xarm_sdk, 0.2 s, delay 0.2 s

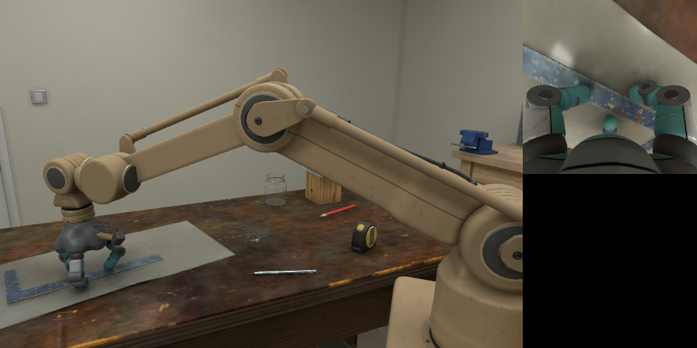R 766 40 14, -3 -4 -100, 53 85 -5, 55, tips 0 -38 112, 34 19 112, -32 19 112. Camera 153 571 413, 37 -90 -25, -92 -38 -1
arm.set_servo_cartesian([766.4, 40.1, 14.0, -177.1, -0.1, 148.2])
arm.set_gripper_position(354)
arm.move_thumb(0.0, -38.0, 112.4)
arm.move_index(33.6, 19.4, 112.2)
arm.move_middle(-32.3, 18.7, 112.1)

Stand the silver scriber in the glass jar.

arm.set_servo_cartesian([719.3, 19.0, 49.7, -177.1, 0.0, 146.5])
arm.set_gripper_position(248)
arm.move_thumb(0.0, -28.6, 109.6)
arm.move_index(24.6, 14.2, 109.5)
arm.move_middle(-24.6, 14.5, 109.8)
